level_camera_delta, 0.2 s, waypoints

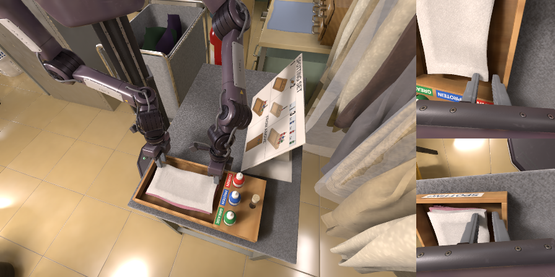R -222 659 343, -6 97 -21, 30 22 93, 22. L -2 659 271, -7 97 -21, 29 22 93, 22. Base. Camera 701, -5 83 56, 100 6 0

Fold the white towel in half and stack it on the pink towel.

R502476505 L502475505 B500500500
